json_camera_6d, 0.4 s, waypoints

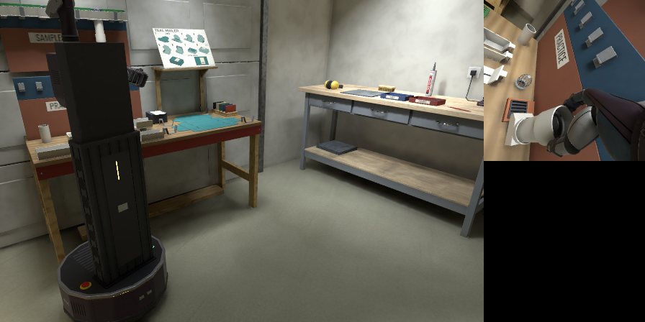R -826 -413 2028, 4 84 54, -100 1 6, 51, tips 12 7 105, 20 70 106, 5 70 105, -8 36 47, -18 35 43. Base. Camera 1301, 1 -93 -36
{"arm": {"position": [-0.826, -0.413, 2.028], "rotation": [-0.046, 0.536, -0.843, -0.998, 0.005, 0.057], "gripper": 0.051, "thumb": [0.012, 0.007, 0.105], "index": [0.020, 0.070, 0.106], "middle": [0.005, 0.070, 0.105], "ring": [-0.008, 0.036, 0.047], "little": [-0.018, 0.035, 0.043]}, "base": [0.000, 0.000, 0.000]}

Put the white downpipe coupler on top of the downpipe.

{"arm": {"position": [-0.826, -0.405, 2.031], "rotation": [-0.049, 0.551, -0.833, -0.999, -0.012, 0.051], "gripper": 0.036, "thumb": [0.014, 0.030, 0.102], "index": [0.019, 0.059, 0.105], "middle": [0.005, 0.058, 0.102], "ring": [-0.009, 0.035, 0.047], "little": [-0.018, 0.035, 0.043]}, "base": [0.000, 0.000, 0.000]}
